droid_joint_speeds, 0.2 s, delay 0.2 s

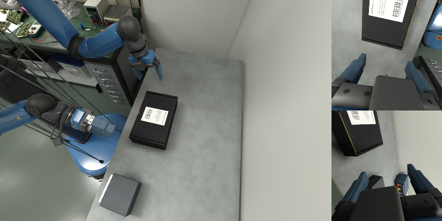R joints -31 -18 124 -29 -53 -57, 478 -78 207, 86 6 -50, 50 3 86, 94. L joints 0 12 111 0 -111 -86, 522 216 200, 20 0 -98, -98 -8 -20, 94. Torso joints 781. Base. Camera 758 -194 733, -19 44 -88, 94 33 -4

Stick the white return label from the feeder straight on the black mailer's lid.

done
